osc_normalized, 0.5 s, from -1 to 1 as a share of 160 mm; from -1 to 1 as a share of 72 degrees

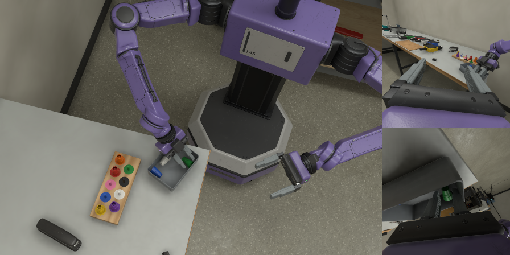R 527 -137 27, 14 61 -78, -90 40 16, 31. L 550 125 176, 68 -73 -7, -73 -68 -5, 94. Camera 1102 -16 1530, -42 -9 -90, -35 93 7

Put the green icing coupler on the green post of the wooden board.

[0.000, 0.000, 0.000, 0.000, 0.000, 0.000, 0.47, 0.000, 0.000, 0.000, 0.000, 0.000, 0.000, -1.00]
